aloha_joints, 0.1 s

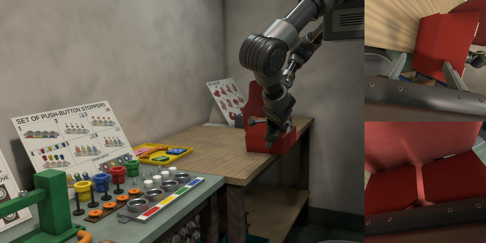R joints 52 32 -112 89 -23 -11 42, 370 -123 758, -1 48 -88, -100 -2 0, 90. L joints 39 48 -117 108 22 -11 -66, 324 139 836, 35 -73 -58, 2 -62 79, 78. Torso joints 890. Base. Camera -69 1464 1160, 51 -84 -18, -86 -51 -5
[0.687, 0.843, -2.041, 1.882, 0.379, -0.191, -1.152, 0.71, 0.905, 0.552, -1.959, 1.559, -0.403, -0.193, 0.736, 0.81, 0.890, 0.000, 0.000, 0.000]

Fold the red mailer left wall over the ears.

[0.694, 0.759, -2.032, 1.869, 0.399, -0.261, -1.136, 0.71, 0.890, 0.537, -1.962, 1.517, -0.393, -0.172, 0.722, 0.82, 0.888, 0.000, 0.000, 0.000]
